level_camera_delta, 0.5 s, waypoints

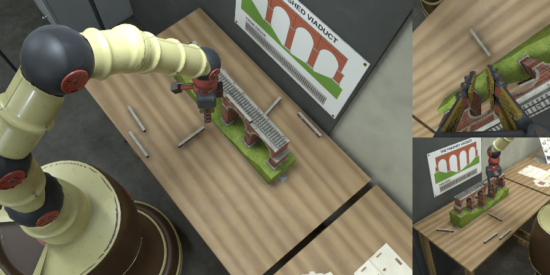R -26 1111 534, 0 100 -1, -6 1 100, 22. Base. Camera 1298, -2 93 38, 100 3 0

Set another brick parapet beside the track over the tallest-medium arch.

R440640496500430500500 B500500500
